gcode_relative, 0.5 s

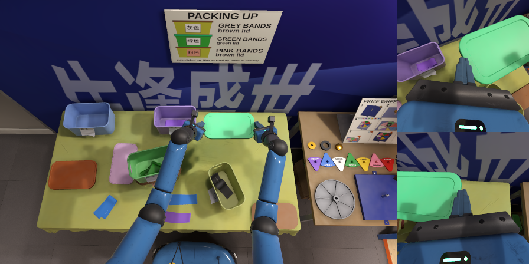R 774 -273 1094, 73 22 -65, 29 -96 1, 0. L 762 -9 1092, 59 -36 -72, -52 -85 0, 0. Base. Camera 252 -20 2247, 38 2 -93, 5 -100 0

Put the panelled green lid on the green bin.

T1 G91 G1 X0.0 Y0.0 Z0.0 A0.0 B0.0 C0.0 S0.4
M100 (base) -13.4 16.2 0.4
